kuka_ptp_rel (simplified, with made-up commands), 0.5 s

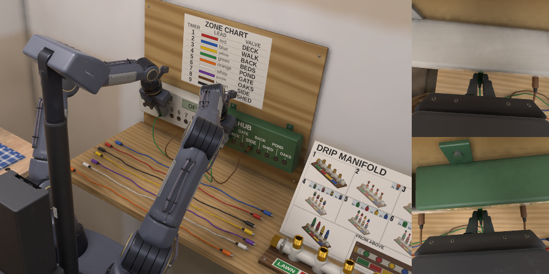R joints -22 37 4 67 -34 63 33, 622 -73 134, 43 0 -90, 0 -100 0, 11. L joints -9 30 3 71 -29 59 17, 624 201 134, 43 0 -90, 0 -100 0, 11. Torso joints 414. Base. Camera -672 -812 1026, 73 46 -52, 57 -82 7

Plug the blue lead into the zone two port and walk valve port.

R: PTP_REL {A1 -0.53, A2 -0.11, A3 -0.41, A4 0.05, A5 -0.18, A6 0.33, A7 1.20}
R: GRIP(20.6)
L: PTP_REL {A1 -0.54, A2 -0.05, A3 -0.39, A4 -0.15, A5 -0.25, A6 0.36, A7 1.18}
L: GRIP(25.6)
SET_base({forward -0.4, left 0.0, turn_left 0.00})
